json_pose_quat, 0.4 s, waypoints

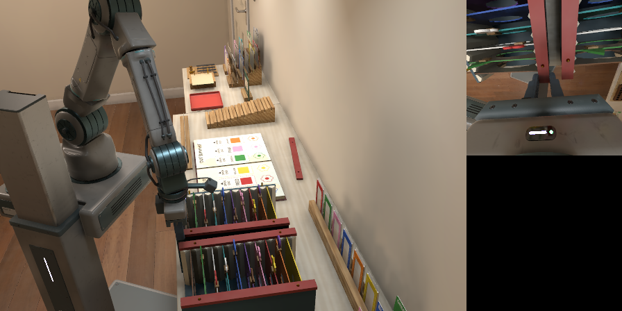R -104 -367 142, 9 5 -99, -89 -44 -11, 21. Base. Camera -811 -805 847, 79 32 -52, 34 -94 -5
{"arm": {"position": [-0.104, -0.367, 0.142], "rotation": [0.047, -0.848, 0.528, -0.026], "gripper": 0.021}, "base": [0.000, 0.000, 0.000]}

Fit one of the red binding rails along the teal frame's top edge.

{"arm": {"position": [-0.105, -0.367, 0.141], "rotation": [0.045, -0.848, 0.528, -0.022], "gripper": 0.036}}
